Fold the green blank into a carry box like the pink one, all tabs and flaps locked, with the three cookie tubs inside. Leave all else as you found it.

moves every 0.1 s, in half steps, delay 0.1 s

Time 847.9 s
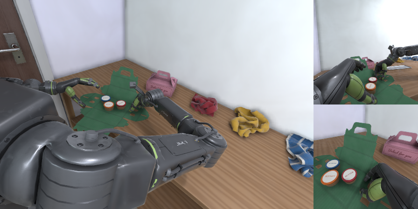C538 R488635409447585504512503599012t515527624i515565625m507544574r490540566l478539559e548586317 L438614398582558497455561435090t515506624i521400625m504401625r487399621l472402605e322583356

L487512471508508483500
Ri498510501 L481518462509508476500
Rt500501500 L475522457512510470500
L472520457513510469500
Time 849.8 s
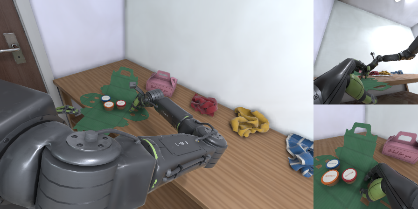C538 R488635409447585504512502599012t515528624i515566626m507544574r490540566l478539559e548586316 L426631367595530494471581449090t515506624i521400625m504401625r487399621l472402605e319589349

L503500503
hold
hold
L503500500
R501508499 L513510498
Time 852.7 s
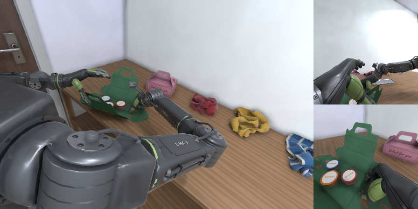C538 R488635409447585504512503599016t515524625i515566625m507543574r490540566l478539560e548586317 L456594385585549482451564442096t515520619i521389622m504389623r487389619l473393601e330590362

L511488529496492518500t500498501e534530505
L521486536496494524500e545504531
L528486543496494530500e553488548
Ri499508501 L532488545495494531500e556474554
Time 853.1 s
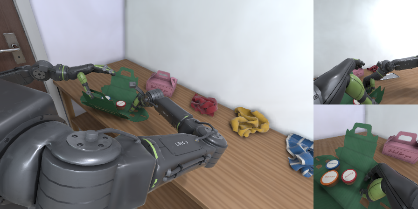C538 R488635409447585504512503599013t514527625i515566626m507543574r490540566l478539560e548586316 L458592392578561483444554437096t516519620i521389621m504389622r487388619l472391599e339599363

L529488545496492530500t499499500
L521490548501482525500
L517492549503472520500
L515494548506470517500
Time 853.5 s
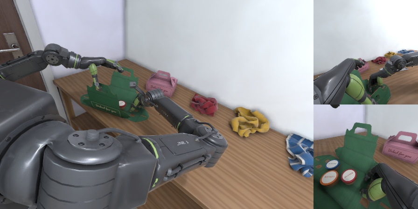C538 R488635409447585504512503599013t515527625i515566625m507543574r490540566l478539560e548586317 L464591403564576487439539431096t515518620i521389621m504389622r487388619l472391599e351593373

L514494549506470517500t500505497i500492495m500492495r500492495l500493494
L512498551503470517500t500513492i500483488m500486489r500484488l498484484
Ri498508501 L514502549502472516500t499517488i500485489m500487490
L512504548502474516500t499513489i500489490m500489492
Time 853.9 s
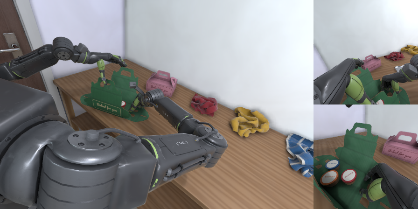C538 R488635409447585504512503599013t515527625i515566626m507543574r490540566l478539560e548586316 L467591415554584502452533419096t516523618i521382617m504382618r487381615l472385594e361591378

L512506545502476518500t500507493m500493495r500494495l499497496
L517510541503486525500t500502497i500497497
L521514536504494531500m500498498
L519516535504496534500m500499499r500499499
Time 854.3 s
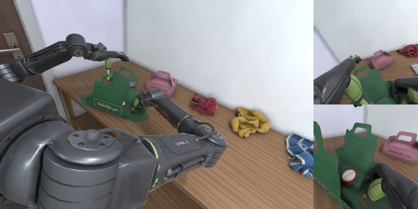C538 R488635409447585504512503599013t515527625i515566626m507543574r490540566l478539560e548586316 L469593425540591510461527412096t515536607i521371607m504371609r487370606l470376585e372587382

L515518534505496535500
L512518531506496534500
L508516524501498531500
L503518514488500524500
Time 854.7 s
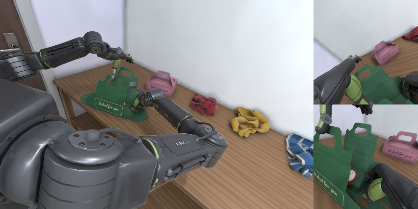C538 R488635409447585504512503599013t515527625i515566626m507543574r490540566l478539560e548586316 L472598433514598513457518412096t515536606i521370607m504370608r487369605l470376585e384579385

L500520506478500517500
Ri497508500 L499520501473498513500
L497518494476500510500
L494508478492502503500e496498502
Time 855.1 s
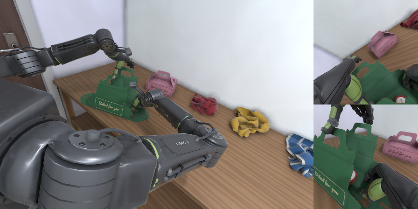C538 R488635409447585504512503599013t515527625i515567625m507543574r490540566l478539560e548586316 L472603434499600498456498410096t515536606i521370607m504370608r487369605l470376585e393574386

L491498463506504497500t500495505i500509507m500508507r500509507l502508508
Ri498507501 L486488456511504494500t500488510i500512510m500512510r500513510l502511511
L486482451508504494500i500501501m500512510r500512510l501511510
L486480451t501490507i500495495m500508506r500510507
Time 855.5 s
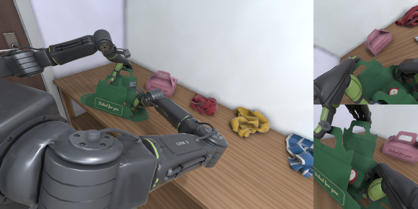C538 R488635409447585504512503599013t515527625i515568625m507543574r490540566l478539560e548586316 L471603429498600497454497411096t515534609i521374610m504373612r487373608l471381591e389576386

L489482454t501494503m500506503r500505503
Ri498506502 L491486458500500500500t500496502m500504502r500503502
L491494463i500501501m500501500r500499499l500495496
Ri498505502 L492504473499500501500t500495502i500508506m500505502r500499500l500496497
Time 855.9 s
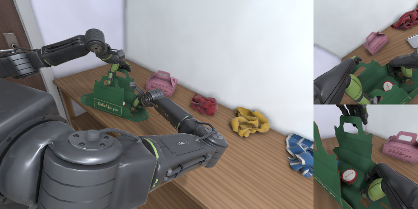C538 R488635409447585504512503599013t515527625i515567625m507543574r490540566l478539560e548586316 L469599417501600500453501412096t515521618i521372608m504385620r487385617l472392600e385577386

L494514480t500505498i500506506m500501501r500501501l500497498
L496524490t500500501i500510509
Ri499506500 L498530496499500501500i500510508
Ri499506500 L499530499497500500500t500493502i500501500m500501500
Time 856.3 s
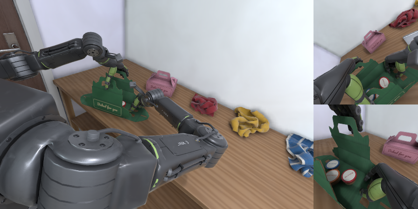C538 R488635409447585504512502599013t515527625i515566626m507543574r490540566l478539560e548586316 L468602413500600500453500412096t515522618i521378614m504387621r487385617l472389597e384580385

L499526499t500491503i500502500
Lt500492502i500501499m500502500
L499502499t500494502
Lt500498501i500501501m500501501r500501500l500502501
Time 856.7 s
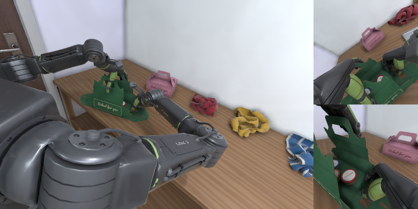C538 R488635409447585504512502599013t515527625i515567625m507543574r490540566l478539560e548586316 L468607413500600499453499412096t515515621i521383617m504388621r487386618l472389597e383583384

Lt500499500r500500499l500501500
Lt500498500i500501500l499500500
Ri498505501 Lt500497501i500502501m500501500r500499500
L497498497t500496501i500502501
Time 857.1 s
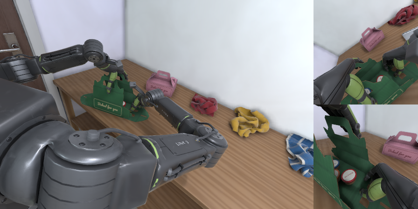C538 R488635409447585504512502599013t515527625i515567625m507543574r490540566l478539560e548586316 L468608413500600499453499412096t515510622i521385618m504389622r487386617l472389598e383583384

hold
Lt501500500
Ri499505500 L497498500t500504499i500498499m500499500
Lt500507498m500498499
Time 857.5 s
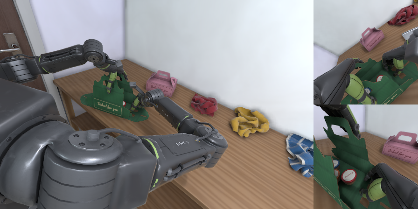C538 R488635409447585504512502599013t515527625i515567626m507543574r490540566l478539560e548586316 L467607413500600499453499412096t515508623i521386619m504390622r487386618l471389598e383583384

Lt500504499i500497498m500503502r500505503
R501500493499502504500i499504501 L496498499t500491502i500503501m500507503r500506503
R503492489502506513500 L493500499504502498500t501483504i500507503m500509504l501501500
R504486487505510515500 L492502500506502497500t500483503m500507502e484498502
